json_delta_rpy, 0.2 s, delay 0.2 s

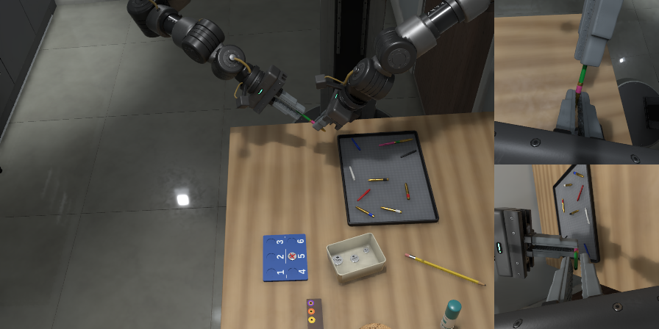R 535 -87 147, 14 81 -57, 21 -59 -78, 12. L 544 -33 121, -10 -57 -82, -98 17 0, 6. Camera 1509 87 1106, -62 -21 -75, -20 97 -10

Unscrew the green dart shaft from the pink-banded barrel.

{"right": {"position": {"x": 0.6, "y": -0.4, "z": -0.5}, "grip": 0.00}, "left": {"grip": 0.00}}
